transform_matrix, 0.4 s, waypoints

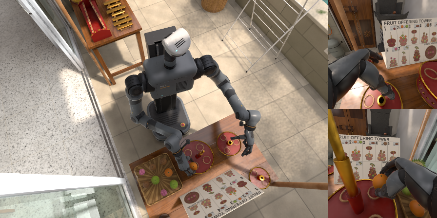R 585 -19 164, 28 52 -81, 95 -25 17, 46, tips 17 16 124, 26 78 124, 6 79 124, -14 43 57. L 553 304 168, 13 -56 -82, -97 -24 0, 96, tips 17 13 122, 29 -106 123, 6 -107 125, -13 -41 67. Base. Camera 616 -182 1335, -36 8 -93, 29 96 -3
right matrix: 0.111 0.953 0.281 0.585 0.817 -0.248 0.521 -0.019 0.566 0.172 -0.806 0.164; gripper: 0.046; thumb: 0.017 0.016 0.124; index: 0.026 0.078 0.124; middle: 0.006 0.079 0.124; ring: -0.014 0.043 0.057
left matrix: 0.196 -0.972 0.132 0.553 -0.797 -0.236 -0.556 0.304 0.571 0.003 -0.821 0.168; gripper: 0.096; thumb: 0.017 0.013 0.122; index: 0.029 -0.106 0.123; middle: 0.006 -0.107 0.125; ring: -0.013 -0.041 0.067
base: 0.000 0.000 0.000

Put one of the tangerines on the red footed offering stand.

right matrix: 0.088 0.959 0.270 0.582 0.815 -0.225 0.534 -0.006 0.573 0.173 -0.801 0.164; gripper: 0.031; thumb: 0.018 0.028 0.122; index: 0.027 0.073 0.124; middle: 0.006 0.072 0.123; ring: -0.013 0.043 0.056
left matrix: 0.195 -0.972 0.133 0.553 -0.797 -0.236 -0.556 0.304 0.571 0.003 -0.821 0.168
